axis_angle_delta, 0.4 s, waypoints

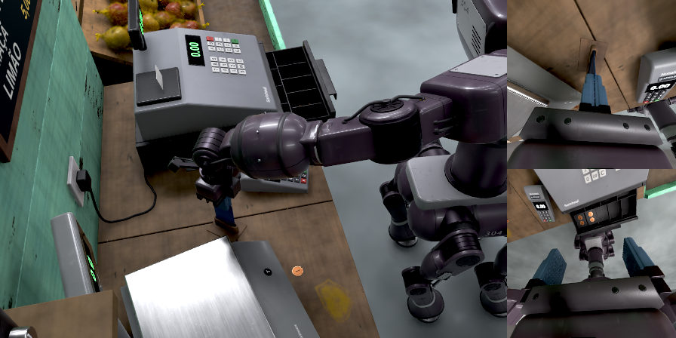R 644 -64 404, 0 -1 -100, 0 -100 1, 94. L 788 324 82, 2 -1 -100, -56 -83 0, 0. Camera 671 1052 1007, 3 -66 -75, -100 4 -8

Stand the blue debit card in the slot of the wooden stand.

right position: 0.0 0.0 0.0
left position: 0.0 0.0 -1.2; gripper: 0.0
